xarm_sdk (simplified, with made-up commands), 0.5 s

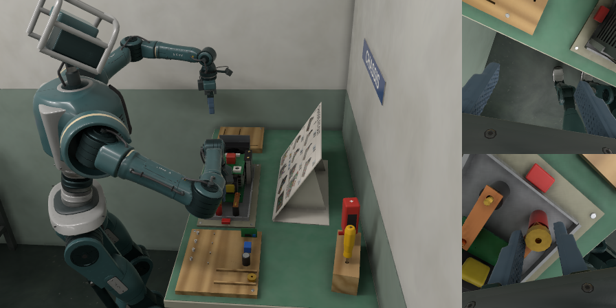R 403 -115 54, 0 0 -100, -91 -42 0, 33. L 524 298 214, 0 0 -100, -24 -97 0, 84. Base. Camera 44 -1335 995, 28 81 -51, 94 -35 -4
right.set_servo_cartesian([403.3, -115.1, 53.7, 180.0, -0.1, -65.5])
right.set_gripper_position(257)
left.set_servo_cartesian([523.8, 297.8, 214.4, 179.9, -0.2, -13.8])
left.set_gripper_position(652)
base.move(0.0, 0.0, 0.0)

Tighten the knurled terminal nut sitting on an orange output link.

right.set_servo_cartesian([401.9, -116.5, 53.7, 180.3, 0.2, 1.8])
left.set_servo_cartesian([523.8, 297.8, 214.6, 179.9, -0.2, -13.8])
